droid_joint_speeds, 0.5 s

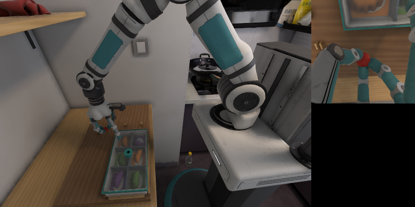R joints 15 29 107 1 43 -45, 563 -128 127, 2 1 -100, 87 49 2, 14, tips 0 -14 145, 90 -29 145, 9 13 146, -9 13 146, -97 -32 142. Torso joints 735. Base. Camera 366 363 598, -7 -81 -59, -99 11 -3

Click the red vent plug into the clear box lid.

[-0.32, -0.37, 0.61, 0.00, -0.25, 0.31, 0.82, 0.000, 0.000, 0.000, 0.000, 0.000, 0.000, 0.000, 0.000, 0.000, 0.000, 0.000, 0.000, 0.000, 0.000, 0.000, 0.000, 0.000, 0.000, 0.000]
